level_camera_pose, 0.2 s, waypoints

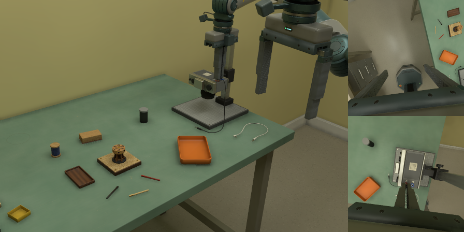R 182 518 1364, 1 100 0, 74 0 67, 6. L 243 335 753, 0 100 0, -55 0 84, 128. Camera 701, 2 45 89, 100 -3 0
R545629591501600500574500567006 L561584438500600500445500584128

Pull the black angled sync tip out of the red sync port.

R546626591500600500574500567000
